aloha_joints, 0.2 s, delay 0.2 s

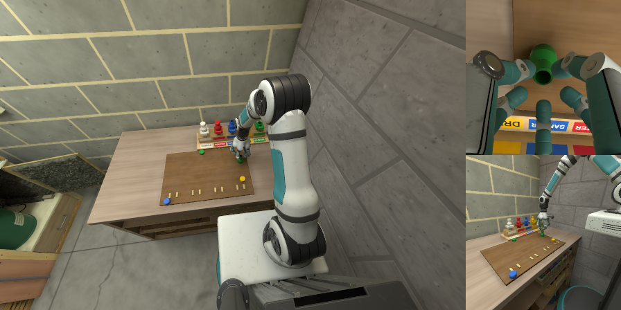R joints -7 38 107 0 35 -35, 571 60 101, 0 0 -100, 74 67 0, 37, tips 0 -26 146, 25 -8 146, 16 22 146, -15 21 146, -24 -8 147. Torso joints 760. Base. Head -7 54. Camera 15 179 876, 58 -7 -81, -12 -99 0
[-0.117, 0.660, 1.869, -0.004, 0.608, -0.620, 0.23, 0.000, -0.026, 0.146, 0.025, -0.008, 0.146, 0.016, 0.022, 0.146, -0.015, 0.021, 0.146, -0.024, -0.008, 0.147, 0.760, 0.000, 0.000, 0.000, -0.120, 0.948]

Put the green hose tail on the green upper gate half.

[-0.116, 0.717, 1.852, -0.003, 0.568, -0.620, 0.23, 0.000, -0.027, 0.146, 0.025, -0.008, 0.146, 0.016, 0.022, 0.146, -0.015, 0.021, 0.146, -0.024, -0.008, 0.147, 0.760, 0.000, 0.000, 0.000, -0.120, 0.948]
